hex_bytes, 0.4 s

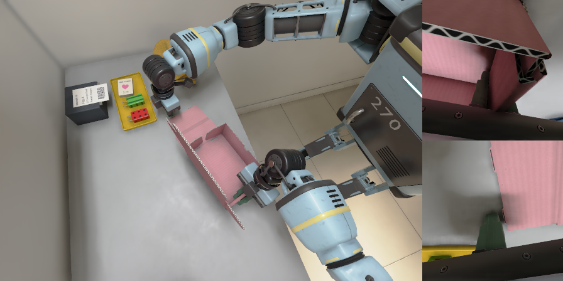R -125 634 404, 0 100 -1, 58 -1 -81, 0. L 120 623 90, -38 89 -27, 58 0 -82, 13. Base. Camera 646, 5 91 42, 100 -5 0

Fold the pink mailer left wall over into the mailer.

81D8787DD800800800FF9800800800800800800E10800800800
